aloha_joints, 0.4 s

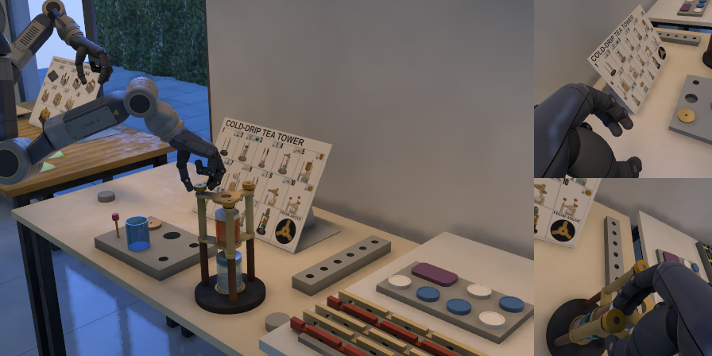R joints 74 21 -35 94 23 -76 -17, 431 -484 269, -1 -1 -100, 95 -32 0, 30, tips 14 24 124, 24 69 125, 7 69 125, -10 40 62, -22 40 56. L joints 26 33 -14 98 54 -107 -13, 463 158 396, -24 -35 -91, -82 58 0, 32, tips 15 -24 124, 24 -70 125, 6 -70 125, -10 -40 66, -21 -39 60. Torso joints 734. Base. Camera -240 -1643 772, 56 76 -35, 80 -60 -2
[0.457, 0.572, -0.243, 1.708, 0.935, -1.875, -0.224, 0.33, 0.015, -0.024, 0.124, 0.024, -0.070, 0.125, 0.006, -0.070, 0.125, -0.010, -0.040, 0.066, -0.021, -0.039, 0.060, 1.291, 0.371, -0.610, 1.646, 0.403, -1.327, -0.290, 0.31, 0.014, 0.024, 0.124, 0.024, 0.069, 0.125, 0.007, 0.069, 0.125, -0.010, 0.040, 0.062, -0.022, 0.040, 0.056, 0.734, 0.000, 0.000, 0.000]

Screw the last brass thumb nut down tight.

[0.457, 0.572, -0.243, 1.708, 0.935, -1.875, -0.224, 0.33, 0.015, -0.024, 0.124, 0.024, -0.071, 0.125, 0.006, -0.070, 0.125, -0.010, -0.040, 0.065, -0.021, -0.039, 0.060, 1.321, 0.654, -0.654, 1.288, 0.982, -1.553, -1.132, 0.31, 0.014, 0.023, 0.124, 0.023, 0.069, 0.126, 0.007, 0.070, 0.125, -0.010, 0.041, 0.064, -0.022, 0.040, 0.058, 0.734, 0.000, 0.000, 0.000]
